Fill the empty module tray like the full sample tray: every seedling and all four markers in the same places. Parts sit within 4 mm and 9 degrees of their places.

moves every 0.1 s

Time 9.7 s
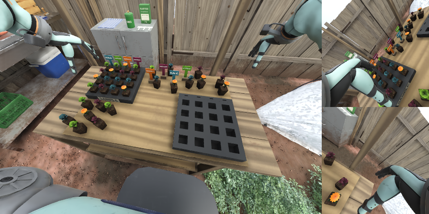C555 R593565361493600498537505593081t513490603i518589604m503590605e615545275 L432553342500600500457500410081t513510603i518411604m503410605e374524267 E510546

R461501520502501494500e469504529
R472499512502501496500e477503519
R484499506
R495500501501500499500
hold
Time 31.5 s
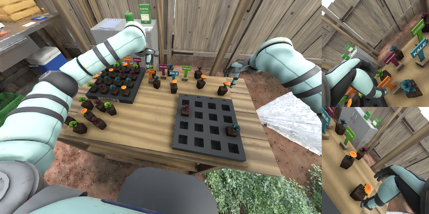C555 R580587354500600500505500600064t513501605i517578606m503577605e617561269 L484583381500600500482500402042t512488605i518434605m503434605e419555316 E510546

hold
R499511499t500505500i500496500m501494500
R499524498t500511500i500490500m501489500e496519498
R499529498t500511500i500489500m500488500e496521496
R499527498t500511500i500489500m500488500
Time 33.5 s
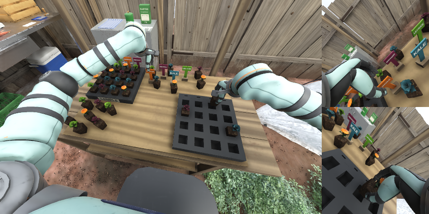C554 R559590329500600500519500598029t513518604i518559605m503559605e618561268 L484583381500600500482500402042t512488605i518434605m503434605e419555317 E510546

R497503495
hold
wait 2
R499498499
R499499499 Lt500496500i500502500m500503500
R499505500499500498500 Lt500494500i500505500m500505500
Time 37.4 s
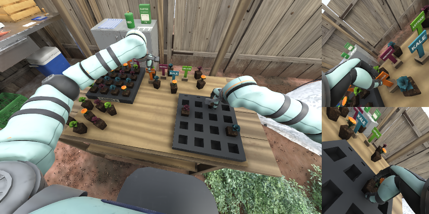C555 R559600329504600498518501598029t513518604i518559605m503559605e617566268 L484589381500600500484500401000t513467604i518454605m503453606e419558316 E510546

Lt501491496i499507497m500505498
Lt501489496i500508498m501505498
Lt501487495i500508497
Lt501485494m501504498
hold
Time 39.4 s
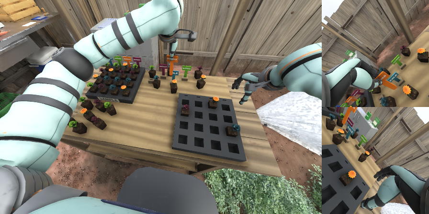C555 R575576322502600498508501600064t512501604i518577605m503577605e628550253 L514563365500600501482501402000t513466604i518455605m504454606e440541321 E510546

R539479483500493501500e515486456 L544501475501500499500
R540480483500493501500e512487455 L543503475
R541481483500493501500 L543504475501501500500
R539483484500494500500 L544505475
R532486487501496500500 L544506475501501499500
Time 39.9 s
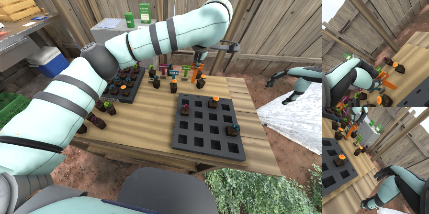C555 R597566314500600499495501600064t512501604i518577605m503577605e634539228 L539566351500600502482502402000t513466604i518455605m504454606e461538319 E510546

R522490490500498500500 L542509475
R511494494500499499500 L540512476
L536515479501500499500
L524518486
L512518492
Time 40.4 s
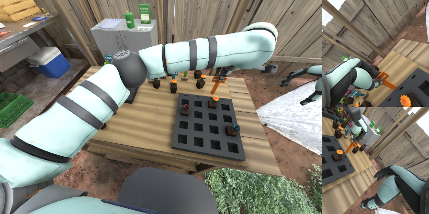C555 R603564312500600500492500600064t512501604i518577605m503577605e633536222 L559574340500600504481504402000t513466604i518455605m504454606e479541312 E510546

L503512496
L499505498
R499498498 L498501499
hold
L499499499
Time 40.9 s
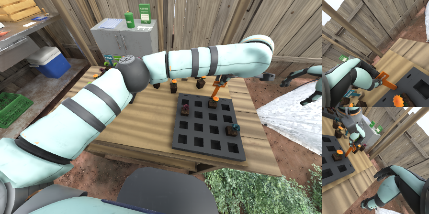C555 R604564311500600500492500600064t512501604i518577605m503577605e633536222 L560578339501600504481504402000t513466604i518455605m504454606e480543311 E510546

L499500499
hold
hold
L498498499
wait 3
L498498499
R498498498 L497498499
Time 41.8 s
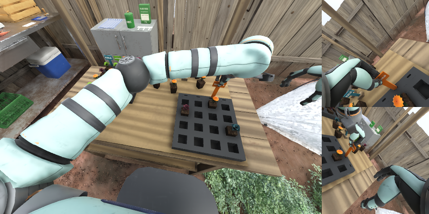C555 R603564311500600500492500600064t512501604i518577605m503577605e633536222 L560578339501600504481504402000t513466604i518455605m504454606e480543312 E510546

hold
hold
hold
L499499500
L498500501500498500500
L498501501500497500500
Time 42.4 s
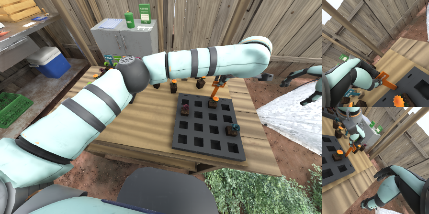C555 R603564311500600500492500600064t512501604i518577605m503577605e633536222 L560579340501600504482504402000t513466604i518455605m504454606e480543312 E510546

L498502501
L498503501
L497503501
L497503500
L498503498
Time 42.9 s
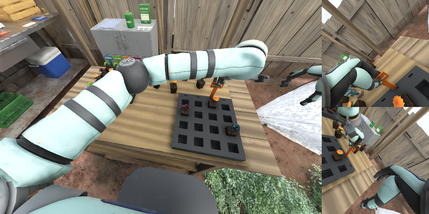C555 R603564311500600500492500600064t512501604i518577605m503577605e633536222 L559581341501600504484504401000t513466604i518455605m504454606e480545312 E510546

L499503498501499500500
L499504498
L499504497502500500500
L499504497
L498503498502500499500
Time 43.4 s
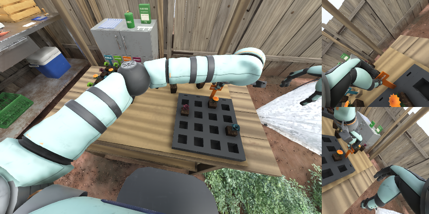C555 R603564311500600500492500600064t512501604i518577605m503577605e633536222 L560584340501600506484506401000t513466604i518455605m504454606e480546312 E510546

L498503497
L498504497501500500500
L499504498502500500500
L499503498
L498501498
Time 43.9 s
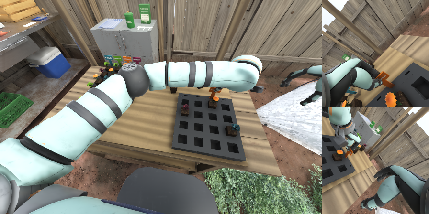C555 R603564311500600500492500600064t512501604i518577605m503577605e633536222 L560587340501600509484509402000t513466604i518455605m504454606e480548312 E510546

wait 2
Lt499498499i499501499m499500499
L499499499t499499500i500501500m499500500
Lt500499500i500501500m500501500
Lt501500500i501500500m501500500
Lt501501500i500499500m501499500
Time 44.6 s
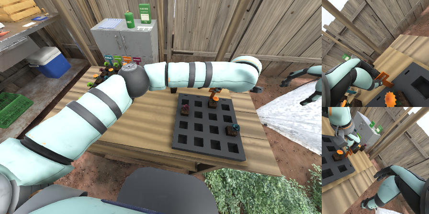C555 R603564311500600500492500600064t512501604i518577605m503577605e633536222 L559587340501600509484509402001t513467604i519454606m504453606e480548312 E510546

L499496499t500502500i500498500m501498500
L498493499t500503500i500497500m500497500
L495485501500501500500t500509500i500491500m500491500
L489478506t500514500i500486500m499486499
L476479515500502500500t499518500i499482500m499485499
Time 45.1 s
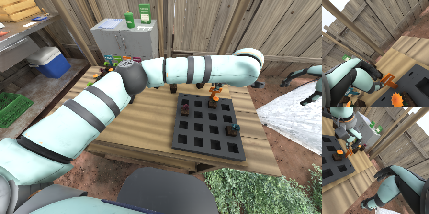C555 R603564311500600500492500600064t512501604i518577605m503577605e633536222 L557582341501600509483509402018t513476605i519445605m504444606e477546313 E510546

L465484523499504500500t499519500i499482500m499483500
L459490528499505500500t500518500i499483500m500483500
L458493529499505501500t500512500m500488500
L458495529498506501500
L459496528498507501500
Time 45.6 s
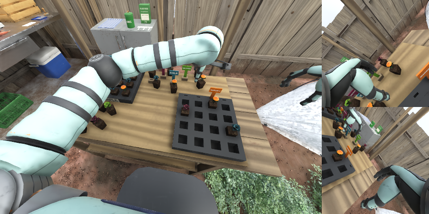C555 R603564311500600500492500600064t512501604i518577605m503577605e633536222 L537577356501600506474507404063t513498605i518423606m504423605e456546320 E510546

L459497528499507501500
L458499529499506500500
L458500529498507500500
L458501529498507501500
L458501528499507501500
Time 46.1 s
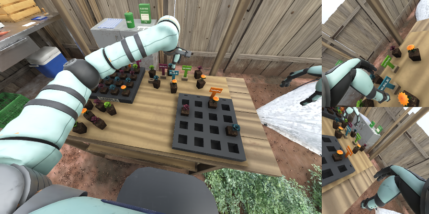C555 R604564311500600500492500600064t512501604i518577605m503577605e633536222 L515577373501600503461503408064t512499605i517423606m504422605e437550321 E510546

L459502528499507501500
R499499498 L459504528499506501500
L459506528499505500500
L459508528499505500500
L462512526499504501500
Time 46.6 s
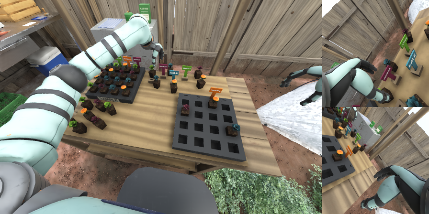C555 R604564311500600500492500600064t512501604i518577605m503577605e633536222 L495580387501600501452501412064t512499605i517423606m504422605e427552319 E510546

L473516517500503501500
L485518508
L494512503
L499505500500500500500
hold
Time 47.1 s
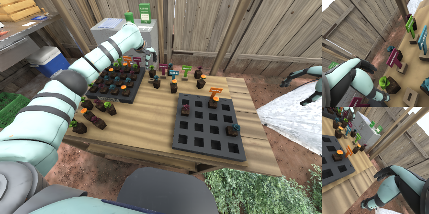C555 R604564311500600500492500600064t512501604i518577605m503577605e634536221 L485588394500600500448500414064t512499605i517423606m504422605e426556318 E510546

hold
hold
hold
R493501508e501507515 L499510497t500498500i500501500m500503500
R486504519500499500500e501516532 L499522497t500493500i500507500m500508500
R479506531e498526547 L498526498t500489500i500511500m500512500
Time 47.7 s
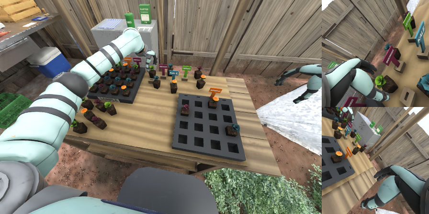C554 R601565316500600500492500600064t512501604i518577605m503577605e634539228 L485593394500600500448500414059t513497605i517425606m504426605e426559318 E510546

R474508540500498500500e493532556 L498525498t500489500i500510500m500512500
R471508544501497500500e486529559 L499515498t500490500i500511500m500512500
R470509543501497500500 L499505498t500490500i500510500m500505500
R470509542501497500500 Lt500492500i500506500m500505500
R471509542501497500500 L499495498t500501500m500501500
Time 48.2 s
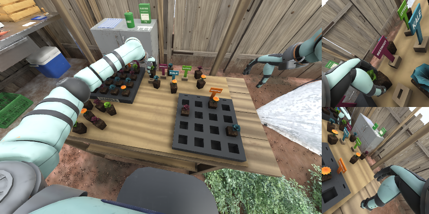C555 R586571339500600499487501599064t512501604i518577605m503577605e626552257 L485601393500600500449500414032t512483605i517439606m504439606e425562317 E510546

R472510542501497500500 L499488499t500498499i500504499m500503499
R472511542501497500500 L499478499t501493498i500506498m500503498
R472512542501498500500 L500464498t501489498i500506498m500504499
R472512542502498501500 L501454496
R472512542502497501500 L509455486500498500500t501489498i500507499m500504500
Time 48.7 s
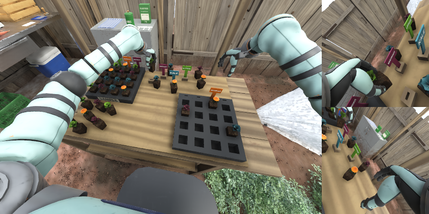C555 R571577363500600499481501598064t512501604i518577605m503578605e609558279 L485587393500600500449500414029t513483604i518441605m504441605e425556318 E510546

R473512542501497500500 L518463474500496500500
R474514541501498500500 L524473465500495500500
R474515540502498501500 L527482460500494500500
R479515533 L529489458500493500500
R485514523 L530493458499492500500
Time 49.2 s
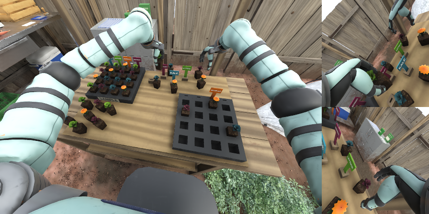C555 R557585385500600499476501597064t512501604i518577605m503578605e585556294 L498574375500600501458501409029t513483604i518442605m504441606e425549318 E510546

R493510512501500500500 L531496457499492500500
R499505503 L532499457500493500500
L532501457500493500500
L531503457499492500500
L530506458499493499500
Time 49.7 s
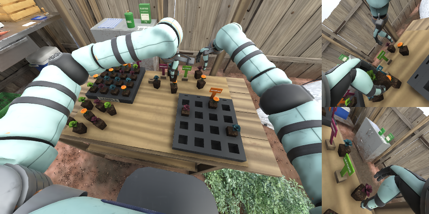C555 R555588389500600499476501597064t512501604i518577605m503578605e579555296 L515575352500600501472501404029t513483604i518442605m504441606e435544321 E510546

L529510459499494499500
L526518463499494500500
L522524468500495500500
L513526480
L504525492
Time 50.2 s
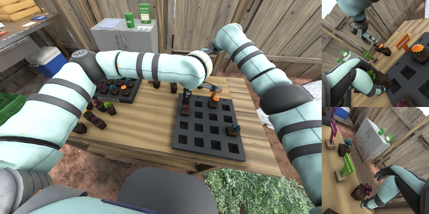C555 R555588389500600500476500597064t512501604i518577605m503578605e579556296 L527586335500600501480501402029t513483604i518442605m504441606e448544321 E510546

L499516498t500490498m500505498
L498507500
R499498498
hold
hold
hold
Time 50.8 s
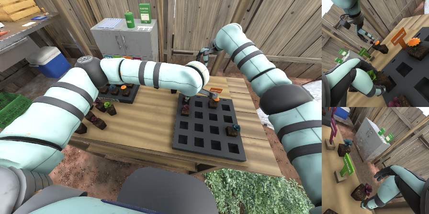C555 R555588389500600500476500597064t512501604i518577605m503578605e579555296 L527591334500600500480500402028t513483604i518442605m504442605e448548321 E510546

L500498499
hold
hold
L500506499
L501513500
L500515500
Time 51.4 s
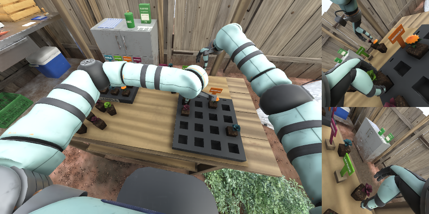C555 R555588389500600500476500597064t512501604i518577605m503578605e579555296 L528595335500600500480500402028t513483604i518442605m504442605e449550321 E510546

L499515499
L499512498500500500500
L500506498
L500502499
hold
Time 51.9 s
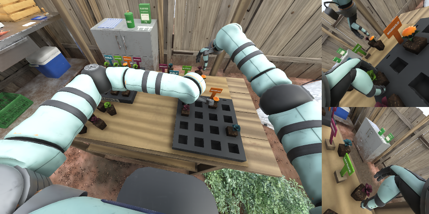C555 R555588389500600500476500597064t512501604i518577605m503578605e579555296 L528600335500600500480500402028t513483604i518442605m504442605e449554320 E510546

hold
hold
R499510497t500506500i500495500m500494500 L499499499t500495499i500503499m500502499
R499521497t500512500i500489500m500489500 Lt501500500i500501500m500501500
R499525497t500513500i500489500m500488500 Lt500501500i500499500m500499500
R499523497501500500500t500512500i500489500m500488500 Lt500501500i500498500m500498500
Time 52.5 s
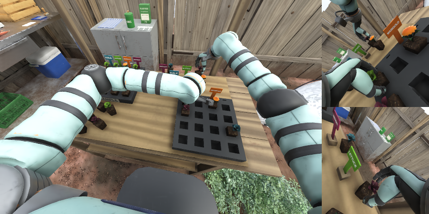C555 R554595389500600500476500597049t513508604i518570606m503570605e579560295 L528600335500600500480500402030t513484604i518441605m504441605e449554320 E510546

R499514497t500511500i500490500m500490500 L499496499t500501500i500497500m500497500
R500505498t500502500i500497500m500499500 L499492499t500502500i500497500m500497500
R500499498t501505499i500496499m500499499 L500481498t500508500i500491500m500491500
R499496498t501509498i500495499m500498499 L498471501500501500500t500513500i500486500m500486500
R500488498 L487467512500503500500t500512500i500486500m500486500
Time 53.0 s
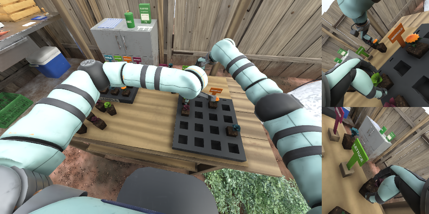C555 R554600389500600500476500597031t513518604i518561605m503562605e580562295 L528593335500600500480500402048t513492605i518431606m504431605e448549321 E510546

R499477498t500510498i500493498m500495499 L475469523500506500500t500507500
R498463498i500492498 L467478530500509500500
R499453495500499500500 L463487535500510500500
R502455482500493500500 L462494536500511500500
R507462468500488500500 L462498537500511500500
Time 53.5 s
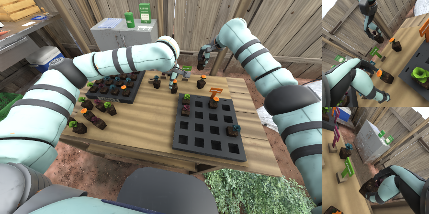C555 R555582385500600501472499596029t513518604i518560605m503560605e584555295 L511583352500600500464500407064t513499605i518423606m504423605e429548319 E510546

R510473458500485500500 L463502536500511500500
R511482454499483500500 L465505534501510501500
R510488455499482500500 L471508528501507501500
R509491458499481500500 L478510521501505500500
R508494459499481500500 L488507511
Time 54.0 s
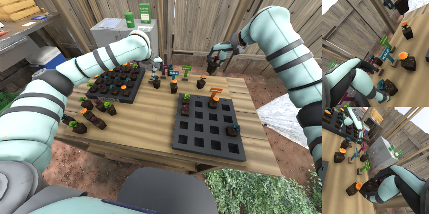C555 R560572363501600501444499583029t513518604i518560605m503560605e603559284 L494587370500600500449500414064t513499605i518423606m504423605e416554315 E510546

R508495460499481501500 L496503503
R509496461498482501500
R509498461498482500500 L500499498
R508499461499482500500
R508500460499481500500
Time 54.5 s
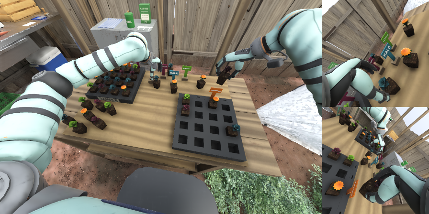C555 R564571342500600501419500559029t513518604i518560605m503560605e614561273 L493588371500600500449500414064t513499605i518423606m504423605e415554315 E510546

R508502458499481500500
R508504457499482501500
R509507454499482501500
R509511453499483500500
R508522460498486500500
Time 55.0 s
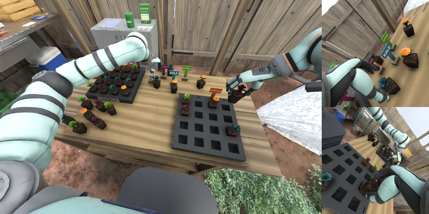C555 R569574321500600502405499532029t513518604i518560605m503560605e624563257 L493588371500600500449500414064t513499605i518423606m504423605e415555315 E510546

R506532470498489500500e504522477
R503533483499494500500
R500529494
R499518498499499500500
R499507499
